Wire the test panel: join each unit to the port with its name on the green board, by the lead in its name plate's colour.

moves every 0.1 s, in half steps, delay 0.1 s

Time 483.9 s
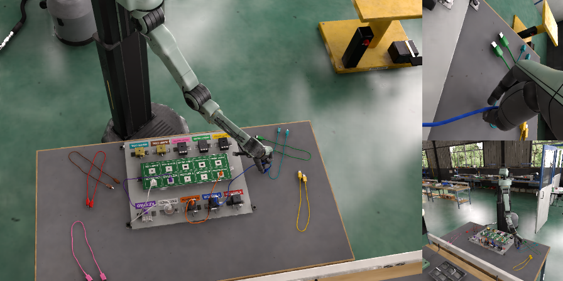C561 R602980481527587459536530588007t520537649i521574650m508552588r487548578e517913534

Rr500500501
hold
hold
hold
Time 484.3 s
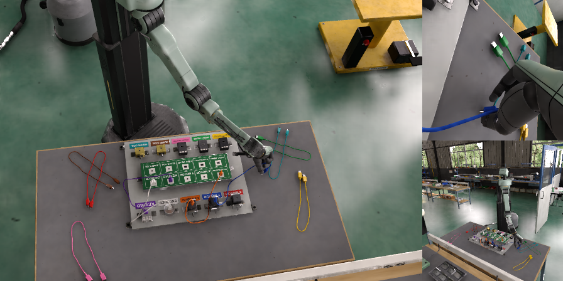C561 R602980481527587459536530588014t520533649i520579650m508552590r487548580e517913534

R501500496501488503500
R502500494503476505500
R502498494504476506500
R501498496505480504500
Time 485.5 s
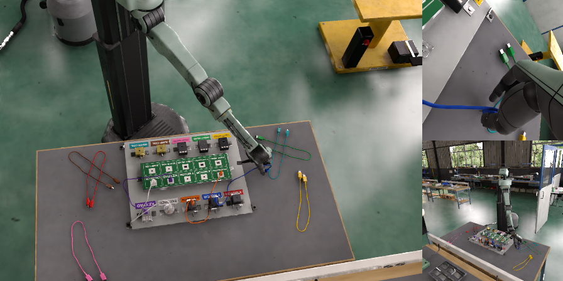C561 R602980480532590470512528595014t520533649i520580650m508552590r487548580e528885523

hold
R499500502
Re502506501
R499498502500498500500
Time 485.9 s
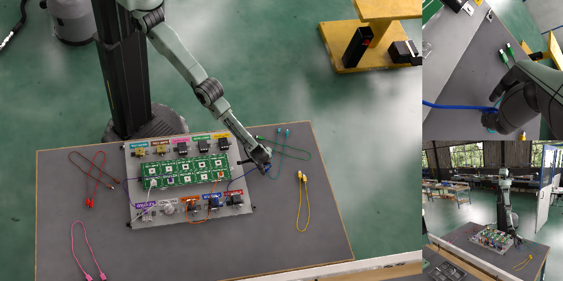C561 R602980480531590470512528595014t520533649i520580650m508552590r487548580e529884522

R497500501
hold
hold
hold
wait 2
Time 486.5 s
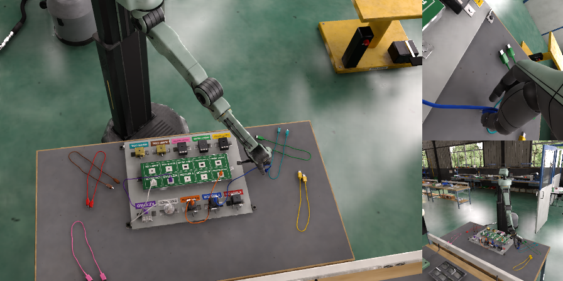C561 R602980480532590471511527596014t520533649i520580650m508552590r487548580e528885523

R497498501502498501500
hold
hold
R500500500499500502500
hold
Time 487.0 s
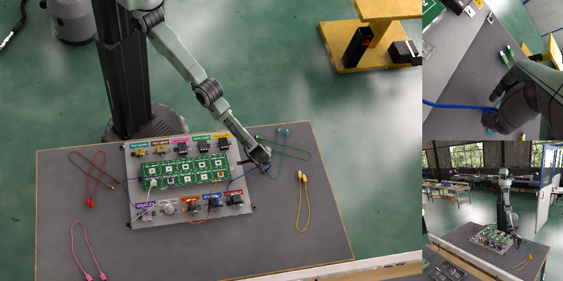C561 R602979481532590471510527596014t520533649i520580650m508552590r487548580e528885523

hold
R499500502503500499500e501492496
hold
R498498499
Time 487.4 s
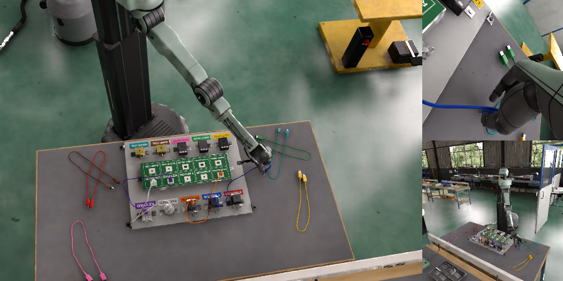C561 R602979481532591472510527596014t520533649i520580650m508552590r487548580e528885522

hold
R500498500
hold
hold
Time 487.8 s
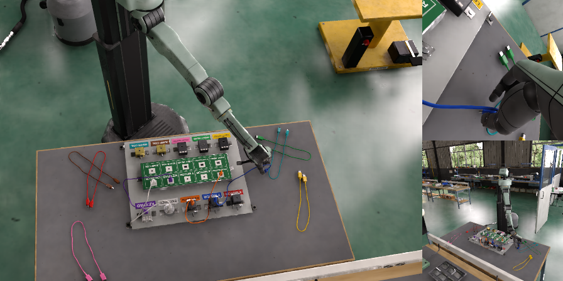C561 R601979481532591472510526596014t520533649i520580650m508552590r487548580e529883522

hold
hold
R499498502502502501500e497514503
hold
hold
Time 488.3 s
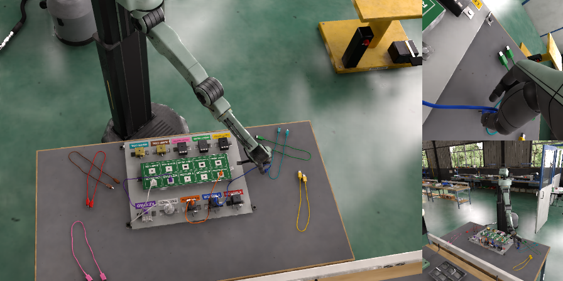C561 R602979481531591472510526596014t520533649i520580650m508552590r487548580e528884522

hold
R498498499
R497498501502500501500
hold
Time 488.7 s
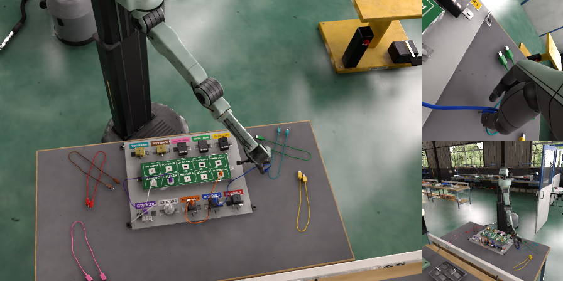C561 R601979481531591473511525596014t520533649i520580650m508552590r487548580e528884522

hold
hold
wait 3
R500498500503502499500e487538513
R499496504503504499500e476574522
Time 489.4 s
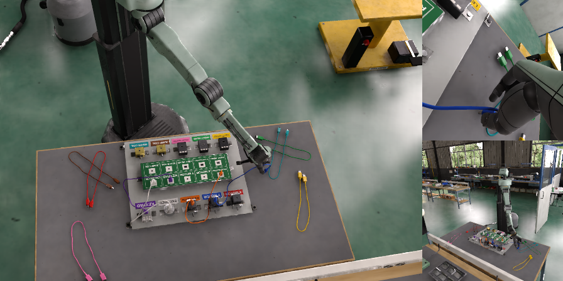C561 R601979481531591473511525596014t520533649i520580650m508552590r487548580e528884522

R493496508500506500500e472582529
R492494510e476564528
R492496510500506500500
R493496508500506500500
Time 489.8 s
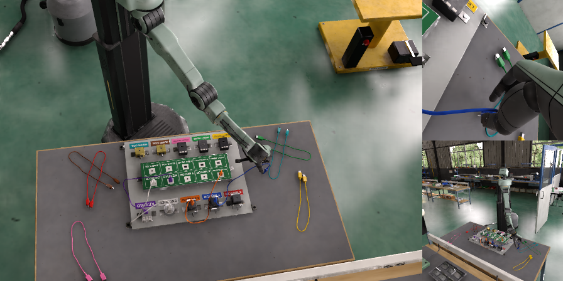C561 R600978483531591473514524596014t520533649i520580650m508552590r487548580e523899527

R492496510500506500500
R489496522500508500500
R483498534500512500500
R481498540500514500500
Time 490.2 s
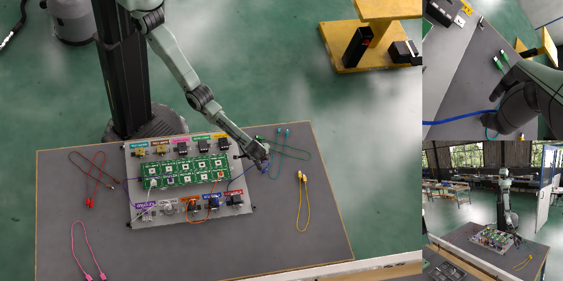C561 R598976485529591471519524595014t520533649i520580650m508552590r487548580e519909531

R481498540500514500500
R481498538500512500500
R479500537502512501500
R479500537502514501500
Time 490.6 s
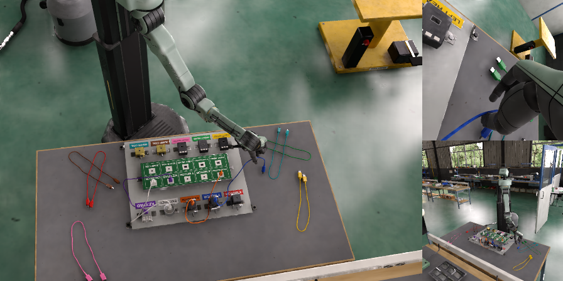C561 R594976494526591468529524593014t520532649i520580650m508552590r487548580e512922541

R482498536500512500500
R491498522500506500500
hold
hold
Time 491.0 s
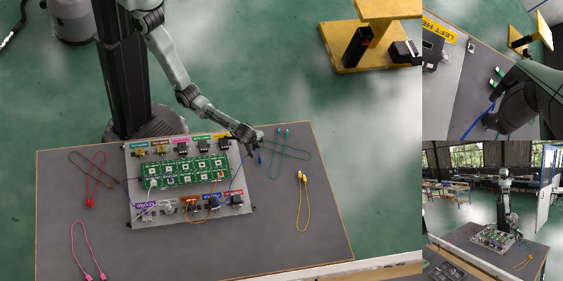C561 R590975501523591466537524590014t520532649i520580650m508552590r487548580e507929547

hold
R498500499
hold
hold
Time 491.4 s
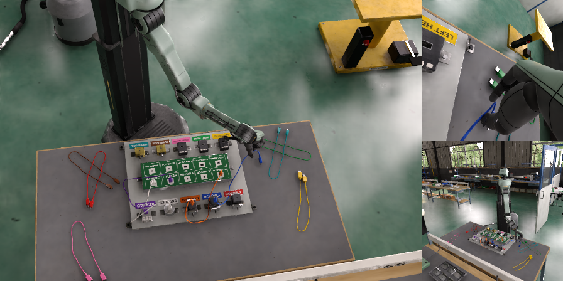C561 R590976501523591466537524590014t520532649i520580650m508552590r487548580e507929547

hold
R494488517500506500500t500499500i500501500
R489474532500512500500t500496500i500504500
R494464525500512500500t500492500i499508500
